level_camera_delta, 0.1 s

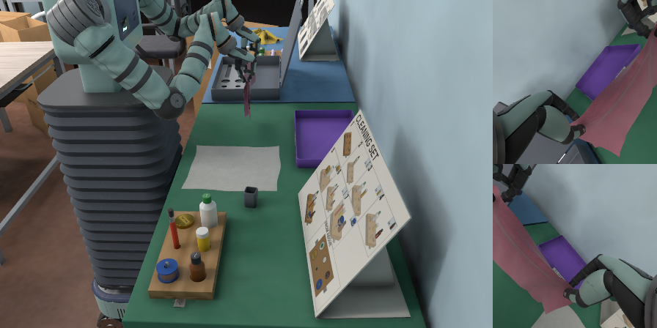R -22 541 1332, 0 100 0, 100 0 0, 0, tips 13 32 104, 14 44 104, 6 38 53. L -4 542 1529, 0 100 1, -98 0 19, 0, tips 12 -32 103, 15 -45 104, 5 -38 53. Base. Camera 763, -2 54 84, 100 4 0

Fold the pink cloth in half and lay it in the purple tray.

R519463483500499500500t501507498i501494498m500500500 L518463482500500500500t502495498i501505498m500500500 B500500500
